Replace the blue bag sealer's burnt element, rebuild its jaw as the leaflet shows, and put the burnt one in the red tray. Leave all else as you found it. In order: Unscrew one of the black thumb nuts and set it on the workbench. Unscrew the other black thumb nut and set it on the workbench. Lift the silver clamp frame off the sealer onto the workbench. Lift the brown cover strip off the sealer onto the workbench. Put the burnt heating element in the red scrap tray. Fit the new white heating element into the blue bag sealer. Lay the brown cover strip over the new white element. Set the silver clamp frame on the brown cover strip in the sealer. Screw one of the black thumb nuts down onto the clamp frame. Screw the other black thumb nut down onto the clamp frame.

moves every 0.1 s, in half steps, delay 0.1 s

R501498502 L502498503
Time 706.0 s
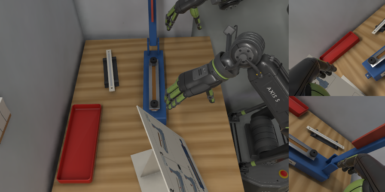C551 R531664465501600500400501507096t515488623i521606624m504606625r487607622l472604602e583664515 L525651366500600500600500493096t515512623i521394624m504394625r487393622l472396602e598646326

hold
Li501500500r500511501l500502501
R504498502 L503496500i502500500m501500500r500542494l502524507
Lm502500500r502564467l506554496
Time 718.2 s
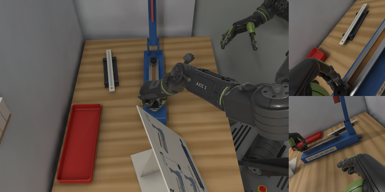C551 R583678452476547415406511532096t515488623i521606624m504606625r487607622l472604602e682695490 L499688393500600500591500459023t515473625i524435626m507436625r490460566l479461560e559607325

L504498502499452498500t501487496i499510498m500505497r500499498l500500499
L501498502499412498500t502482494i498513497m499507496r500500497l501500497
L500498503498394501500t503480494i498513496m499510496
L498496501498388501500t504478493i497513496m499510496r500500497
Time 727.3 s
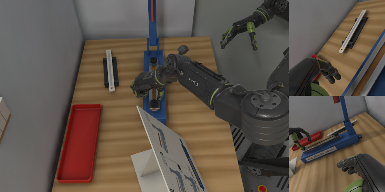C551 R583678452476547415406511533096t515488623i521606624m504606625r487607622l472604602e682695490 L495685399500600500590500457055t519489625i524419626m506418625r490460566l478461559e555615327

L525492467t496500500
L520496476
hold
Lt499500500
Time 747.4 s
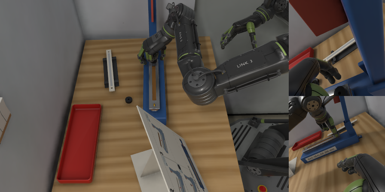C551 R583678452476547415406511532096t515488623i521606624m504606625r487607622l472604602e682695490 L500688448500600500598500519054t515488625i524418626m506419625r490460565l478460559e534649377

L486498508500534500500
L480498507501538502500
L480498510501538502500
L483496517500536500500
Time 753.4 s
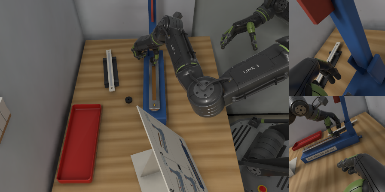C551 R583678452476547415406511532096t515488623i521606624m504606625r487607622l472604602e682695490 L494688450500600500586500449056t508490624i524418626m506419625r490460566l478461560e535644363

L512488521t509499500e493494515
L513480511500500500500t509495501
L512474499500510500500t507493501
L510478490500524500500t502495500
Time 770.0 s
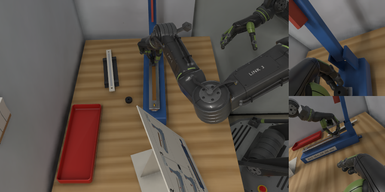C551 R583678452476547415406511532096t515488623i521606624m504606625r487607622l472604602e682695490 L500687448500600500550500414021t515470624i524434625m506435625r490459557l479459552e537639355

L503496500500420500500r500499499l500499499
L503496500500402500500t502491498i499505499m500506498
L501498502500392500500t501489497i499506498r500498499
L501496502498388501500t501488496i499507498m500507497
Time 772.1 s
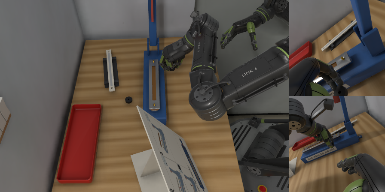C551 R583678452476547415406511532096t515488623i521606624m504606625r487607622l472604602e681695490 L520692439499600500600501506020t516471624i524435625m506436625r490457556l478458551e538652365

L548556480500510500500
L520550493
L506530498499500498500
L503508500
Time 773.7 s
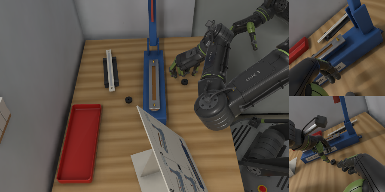C551 R583678452476547415406511532096t515488623i521606624m504606625r487607622l472604602e682695490 L529694433500600500600500499057t516489624i524417625m506416625r490459560l478459554e541652358

L422460468498500501500r500500502l500501503e498448460
L411468463498500501500t499500500r500500502e501448457
L409474463497500502500r500500502
L422490468r500501501l500500502
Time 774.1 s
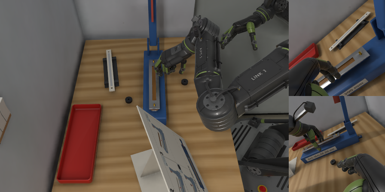C551 R583678452476547415406511532096t515488623i521606624m504606625r487607622l472604602e682695490 L513685427499600498600500499060t515491624i524416625m506416626r490459564l478461558e540641351

L442510475500500503500r500501501
L471532487
L490542497
L500530500l501500500
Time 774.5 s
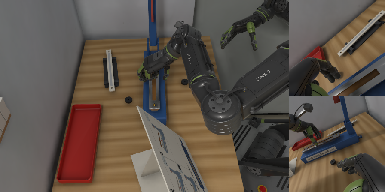C551 R583678452476547415406511532096t515488623i521606624m504606625r487607622l472604602e682695490 L500687421499600497600501499060t515491624i524416625m506416626r490460566l478461560e541639347

hold
hold
hold
Lt500494500i500505500m500505499
L502496499
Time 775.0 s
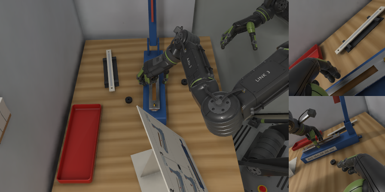C551 R583678452476547415406511532096t515488623i521606624m504606625r487607622l472604602e682695490 L500691421498600497600502499060t515491624i524416625m506416626r490460566l479461560e542640347

Li500505500m500505500
Lt500496500i500505500m500504500
Lt500496500i500505500m500504500
Li500505500m500505500
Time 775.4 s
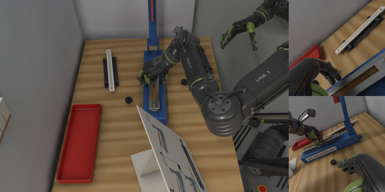C551 R583678452476547415406511532096t515488623i521606624m504606625r487607622l472604602e682695490 L500691421498600497600502499048t515485624i524422625m506421625r490460566l479461560e542640346

Lt500496500i500505500m500504500
Li500505500m500504500
Lt500496500i500505500m500505500
Li500500501
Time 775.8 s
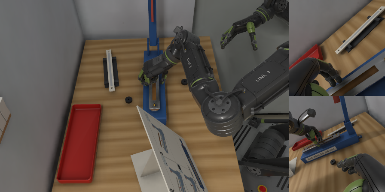C551 R583678452476547415406511532096t515488623i521606624m504606625r487607622l472604602e682695490 L500691421498600497600502499038t515480624i524428625m506427625r490460566l479461560e542640346

L503496500503500500500t500500501i500499500m500504500
L503494500t500496499i500503499m500501499l500500499
L502492499503500500500t501490498i499506498m500503498r500500498l500500498
L502490499t501485497i499508499m500505498r500500497l501500497
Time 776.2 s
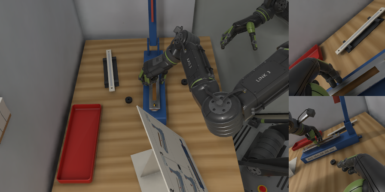C551 R583678452476547415406511532096t515488623i521606624m504606625r487607622l472604602e682695490 L499691421498600499600502499036t515480625i524428625m506429625r490460566l479461560e542639346

Li499507499
Lt501490498m500505499r500500497l501500497
Li500503499r500500497
Lt501494499i500503499m500504499l500500498
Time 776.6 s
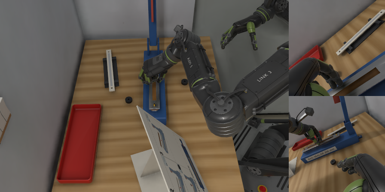C551 R583678452476547415406511532096t515488623i521606624m504606625r487607622l472604602e682695490 L500690421498600500600502499024t515471623i523434625m507432624r490460563l479461557e542639345

Lr500500498l500500498
L501506502497500500500t500499500i500498500m500499500r499500500l501500500
L501510502494502499500t500510501i500488501m500490501r500500503l500500503
L501512502t500518501i501482501m500484501r500500504
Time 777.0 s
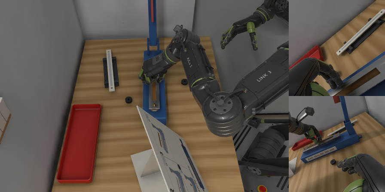C551 R583678452476547415406511532096t515488623i521606624m504606625r487607622l472604602e682695490 L499690421498600499600502499024t515472623i523434624m507432624r490460560l479461555e542639346

Lt500520501i501481501m500485501
Lt500521501i500490500r500500502l500500502
Lt500511500i500497500r500500502l500500502
L503498500t500502500
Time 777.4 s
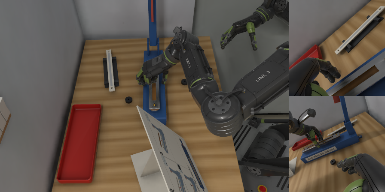C551 R583678452476547415406511532096t515488623i521606624m504606625r487607622l472604602e681695490 L499692421499600497600501498062t515492624i524415625m507416625r490460564l479461558e542640346

Lt500498500
Lt500497500
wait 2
L503496500500498500500t500494500i500505500m500505500
hold
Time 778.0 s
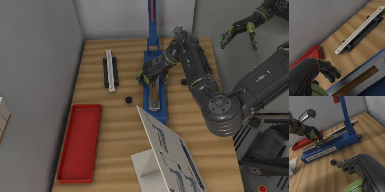C551 R583678452476547415406511532096t515488623i521606624m504606625r487607622l472604602e682695490 L499692421498600497600502498061t515491624i524415625m507415625r490460566l479461559e542640346

L504494502i500505500m500505500
Lt500496500i500505500m500505500
Lt500496500i500505500m500505500
Lt500496500i500505500m500505500
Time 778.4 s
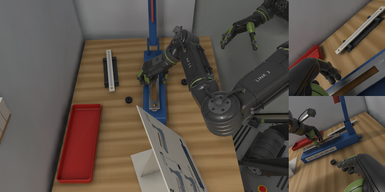C551 R583678452476547415406511532096t515488623i521606624m504606625r487607622l472604602e682695490 L499691421498600497600502499049t515486624i524421625m507421625r490460566l479461559e542640347

Lt500496500i500505500m500505500
Lt500496500i500505500m500505500
Lt499496500i500505500m500505500
Lt499496500i500505500m500505500
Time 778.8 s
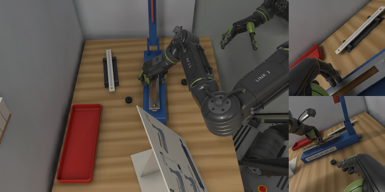C551 R583678452476547415406511532096t515488623i521606624m504606625r487607622l472604602e682695490 L499691421498600497600502499038t516481624i524428625m507428625r490460566l479461559e542640347

Lt499500500i500501500m500501500
L503498500t501495499i499502499m499502499
L503498500503500500500t501489498i499505499m499504498r500500497l501500498
L502496499t501485497i499507498m499506497
L502492499503500500500m500506498l501500497
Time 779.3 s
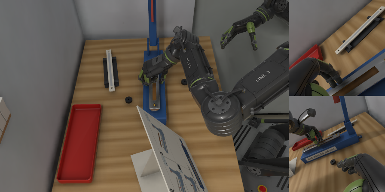C551 R583678452476547415406511532096t515488623i521606624m504606625r487607622l472604602e682695490 L499691421498600498600502499035t515479624i523430625m506430625r490460565l479461559e542640346

L503488500t501486497i499507498m500507498r500500497l501500497
hold
Lr500500497l500500498
Lt501486497r500500497l500500498
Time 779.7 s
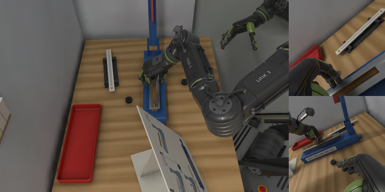C551 R583678452476547415406511532096t515488623i521606624m504606625r487607622l472604602e682695490 L499690421498600499600502499033t515479624i523430625m506430625r491460561l480461555e542639346

Li500507499m500507498l500500498
L504498499t501491498i500507499m500507498r499499498l500499498
hold
L503494500t500490498r499499499l500499499
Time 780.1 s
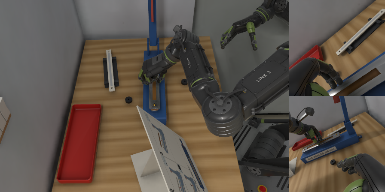C551 R583678452476547415406511532096t515488623i521606624m504606625r487607622l472604602e682695490 L499690421498600499600502499026t516473623i524432625m506432625r490460558l479460553e542639346

L503488500r500499499l500499499
L503484500
L503484500
L503484500m500505499r500499499l500499499
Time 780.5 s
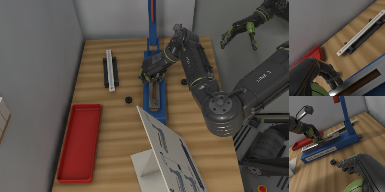C551 R583678452476547415406511532096t515488623i521606624m504606625r487607622l472604602e682695490 L499688421498600499600502499026t516474624i524433625m506433625r490459557l478459552e542639346

L503484500t501487497i499507499m500506499
L503488500
L502492499t501486497r500498499
hold
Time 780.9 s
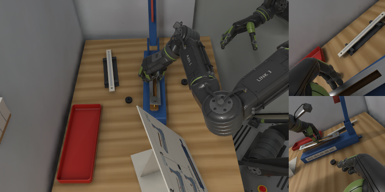C551 R583678452476547415406511532096t515488623i521606624m504606625r487607622l472604602e682695490 L499686421498600499600502499026t516474624i524434625m507433625r490458556l478458551e542638346

hold
L500498500500500497500
L498500501504502495500
L498500501505502494500
L499500498505502494500
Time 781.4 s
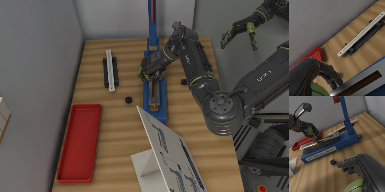C551 R583678452476547415406511532096t515488623i521606624m504606625r487607622l472604602e682695490 L498687421500600501600500499026t516474624i524434625m507433625r490457556l478458551e542638345

L502502499505500494500
L502502499505500494500
L500502500505500494500
L500502500505500494500
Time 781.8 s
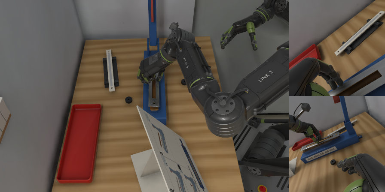C551 R583678452476547415406511532096t515488623i521606624m504606625r487607622l472604602e682695490 L498688421505600504600495498026t516474624i524434625m507433625r490457556l478458551e543637344

L502504499504500495500
L503504498503500498500
hold
hold
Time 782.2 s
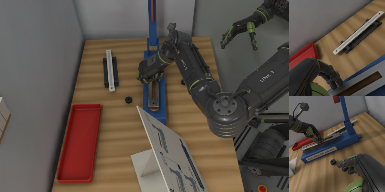C551 R583678452476547415406511532096t515488623i521606624m504606625r487607622l472604602e682695490 L498688421509599508600491498026t515474624i524434625m507433625r490457556l478458551e543636343

L503504500
hold
L503502500
L503498500
L504494502
